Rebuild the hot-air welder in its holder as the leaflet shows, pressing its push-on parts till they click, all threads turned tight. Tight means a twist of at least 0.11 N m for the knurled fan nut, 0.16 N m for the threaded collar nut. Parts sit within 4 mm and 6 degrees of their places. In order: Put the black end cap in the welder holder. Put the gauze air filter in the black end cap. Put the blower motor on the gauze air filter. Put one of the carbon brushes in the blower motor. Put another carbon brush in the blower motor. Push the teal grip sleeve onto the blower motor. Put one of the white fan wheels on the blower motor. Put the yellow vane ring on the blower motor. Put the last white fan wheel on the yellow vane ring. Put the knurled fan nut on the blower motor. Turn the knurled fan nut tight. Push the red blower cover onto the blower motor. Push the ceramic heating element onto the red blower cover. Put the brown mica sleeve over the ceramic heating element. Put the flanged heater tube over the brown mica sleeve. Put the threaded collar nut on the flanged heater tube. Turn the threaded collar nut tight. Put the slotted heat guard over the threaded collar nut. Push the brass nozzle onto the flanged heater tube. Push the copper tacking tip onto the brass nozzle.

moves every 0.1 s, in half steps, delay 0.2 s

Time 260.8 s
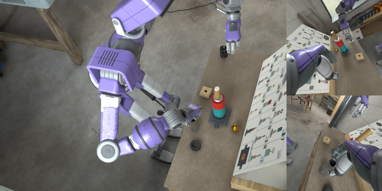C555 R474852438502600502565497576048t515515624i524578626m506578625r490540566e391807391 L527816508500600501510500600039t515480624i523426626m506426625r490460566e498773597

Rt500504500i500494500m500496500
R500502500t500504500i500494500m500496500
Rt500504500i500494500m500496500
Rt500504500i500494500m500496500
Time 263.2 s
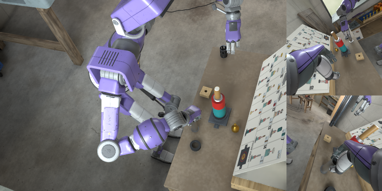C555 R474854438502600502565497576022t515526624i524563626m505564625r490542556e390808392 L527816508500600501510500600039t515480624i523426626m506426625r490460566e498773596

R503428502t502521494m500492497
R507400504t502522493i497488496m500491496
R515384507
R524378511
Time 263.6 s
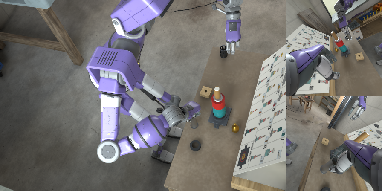C555 R475839439503600502566497575022t514526624i525562626m506564625r490543555e394804388 L527816508500600501510499600039t515480624i523426626m506426625r490460566e498773596

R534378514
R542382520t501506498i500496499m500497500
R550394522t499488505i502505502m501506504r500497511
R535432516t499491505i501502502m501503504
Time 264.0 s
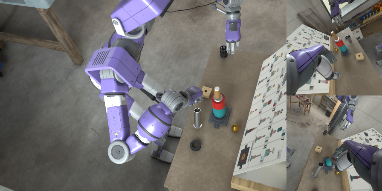C555 R482813442503600502565497576000t516544619i522553623m506555621r490543555e413801385 L527816508500600501510499600039t515480624i523426626m506426625r490460566e498773596

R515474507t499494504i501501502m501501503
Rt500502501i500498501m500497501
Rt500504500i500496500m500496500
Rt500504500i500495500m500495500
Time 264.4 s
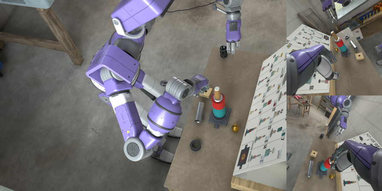C555 R486804444502600502565497576005t515536624i524555625m507557625r490540566e424799385 L527816508500600501510499600039t515480624i523426626m506427625r490460566e498773596

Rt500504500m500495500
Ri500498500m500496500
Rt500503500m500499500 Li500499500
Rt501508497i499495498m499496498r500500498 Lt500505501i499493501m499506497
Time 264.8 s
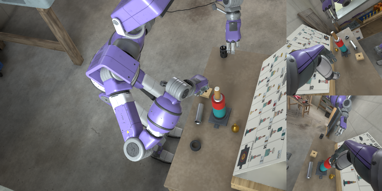C555 R486804444502600502565497576000t515540624i524551626m507552625r490540566e424799385 L527816508500600500510500600039t515480624i523426626m506426625r490460566e498773596

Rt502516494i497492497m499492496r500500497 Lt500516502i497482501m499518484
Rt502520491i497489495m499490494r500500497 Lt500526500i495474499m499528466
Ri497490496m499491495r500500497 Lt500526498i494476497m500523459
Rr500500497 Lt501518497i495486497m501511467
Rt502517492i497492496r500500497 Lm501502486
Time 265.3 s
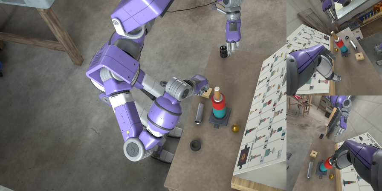C555 R486804444502600502565497576000t515544623i524549625m506549624r490540563e424799385 L527816508500600501510500600057t515499626i520404626m505451600r490460566e498773597

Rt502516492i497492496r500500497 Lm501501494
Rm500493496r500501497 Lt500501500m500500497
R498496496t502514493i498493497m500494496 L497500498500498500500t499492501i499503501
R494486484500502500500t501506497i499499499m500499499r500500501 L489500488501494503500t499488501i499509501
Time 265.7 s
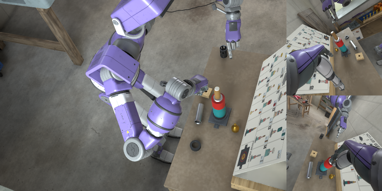C555 R486804444502600502565497576000t515545622i524549625m505549624r490540560e424799385 L527816508500600501510500600071t515512623i516395624m506457577r490460566e498773597

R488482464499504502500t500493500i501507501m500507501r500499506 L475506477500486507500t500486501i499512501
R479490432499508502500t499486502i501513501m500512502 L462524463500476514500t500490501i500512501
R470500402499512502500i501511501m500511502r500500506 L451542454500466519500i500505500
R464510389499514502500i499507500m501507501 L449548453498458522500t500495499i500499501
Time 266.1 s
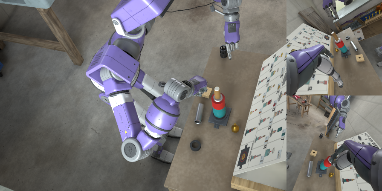C555 R484802438502600502567498574000t515543622i525553625m504553624r490540562e417795382 L523817505496600501502500600055t515501624i515406625m506456575r490460566e499774595

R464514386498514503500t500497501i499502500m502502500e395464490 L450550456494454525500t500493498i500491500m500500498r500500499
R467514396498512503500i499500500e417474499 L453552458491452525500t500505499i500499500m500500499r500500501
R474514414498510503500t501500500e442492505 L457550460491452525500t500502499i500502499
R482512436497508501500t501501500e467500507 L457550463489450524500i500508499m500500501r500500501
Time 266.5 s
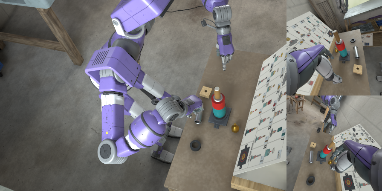C555 R477804414501600501574499567015t514532624i525562626m506562626r490540566e395788380 L512828495479598494471500596048t515492625i515403626m506456574r490460565e499780593

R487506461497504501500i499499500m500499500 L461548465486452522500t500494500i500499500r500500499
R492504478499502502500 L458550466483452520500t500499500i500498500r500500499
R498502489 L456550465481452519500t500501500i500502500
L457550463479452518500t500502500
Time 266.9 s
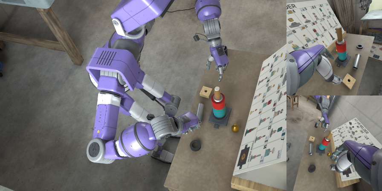C555 R473805402500600500577500563014t515532624i524561626m506561625r490540566e390788381 L502839486468592476439499579047t515493624i515407626m506456574r490460566e496790592

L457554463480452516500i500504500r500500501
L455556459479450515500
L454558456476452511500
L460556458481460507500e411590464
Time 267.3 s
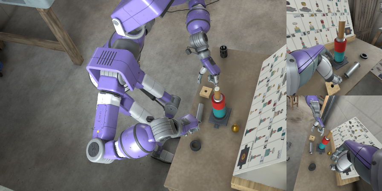C555 R473806401500600500578500563013t515533624i524561626m506561625r490540566e390788381 L493849477469582451415499553046t515495624i515411626m506456574r490460566e485809588

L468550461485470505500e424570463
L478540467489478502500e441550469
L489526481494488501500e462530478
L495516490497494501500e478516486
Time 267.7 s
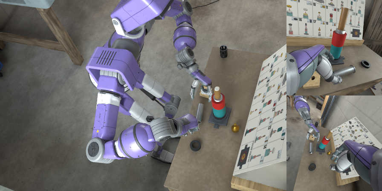C555 R473806401500600500578500563013t515533624i524561626m506561625r490540566e390788381 L485860467480572434404499529046t515495624i515411626m506456574r490460566e469825581

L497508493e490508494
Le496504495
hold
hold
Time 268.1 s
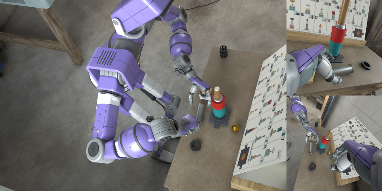C555 R473806401500600500578500563013t515533624i524561626m506561625r490540566e390788381 L484863465482571432403500525046t515495624i515411626m506456574r490460566e466827579

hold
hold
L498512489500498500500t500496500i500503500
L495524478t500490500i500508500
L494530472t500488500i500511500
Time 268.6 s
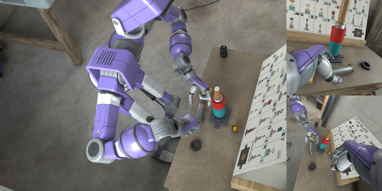C555 R473806401500600500578500563013t515533624i524561626m506561625r490540566e390788381 L484864464483571432403500524045t515494624i515412626m506456574r490460566e465828578

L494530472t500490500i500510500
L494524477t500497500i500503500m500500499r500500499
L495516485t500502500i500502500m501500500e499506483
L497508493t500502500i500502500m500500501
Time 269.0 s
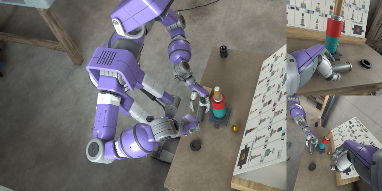C555 R473806401500600500578500563013t515533624i524561626m506561625r490540566e390788381 L483870458483571431403500524028t515483624i515423626m506457574r490460566e462832572

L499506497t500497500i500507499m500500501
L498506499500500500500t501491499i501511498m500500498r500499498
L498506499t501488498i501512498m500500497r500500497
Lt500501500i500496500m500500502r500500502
